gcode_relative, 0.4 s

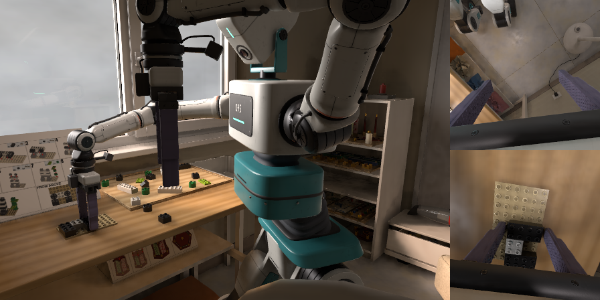R 573 -216 25, 0 0 -100, -47 88 0, 76. L 355 260 317, 0 0 -100, 0 100 0, 128. Base. Camera 393 811 467, -24 -95 -22, -97 25 0

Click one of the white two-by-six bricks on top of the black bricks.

T1 G91 G1 X-15.2 Y-30.5 Z30.5 A0.0 B-0.1 C3.8 S75.5
